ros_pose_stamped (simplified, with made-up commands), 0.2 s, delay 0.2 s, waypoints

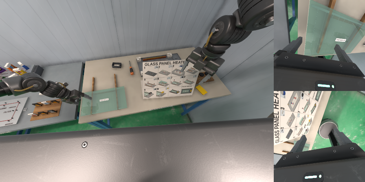R 388 -295 1196, 0 0 -100, -78 -63 -1, 94. L 411 373 927, 5 -34 -94, 14 -93 34, 110. Base. Camera 116 -5 1550, 49 -3 -87, -6 -100 0
right_pose: {position: {x: 0.3879, y: -0.2948, z: 1.1958}, orientation: {x: -0.902, y: 0.432, z: 0.000, w: 0.003}}
right_gripper: {position: 0.0937}
left_pose: {position: {x: 0.4109, y: 0.3728, z: 0.9267}, orientation: {x: 0.982, y: 0.074, z: 0.012, w: 0.172}}
left_gripper: {position: 0.1100}
base: {forward: 0.0000, left: 0.0000, turn_left: 0.000}

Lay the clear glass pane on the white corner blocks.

right_pose: {position: {x: 0.3982, y: -0.2362, z: 1.1577}, orientation: {x: -0.931, y: 0.363, z: 0.013, w: 0.026}}
right_gripper: {position: 0.1096}
left_pose: {position: {x: 0.4200, y: 0.3665, z: 0.9375}, orientation: {x: 0.983, y: 0.073, z: 0.012, w: 0.171}}
base: {forward: 0.0000, left: 0.0000, turn_left: 0.001}
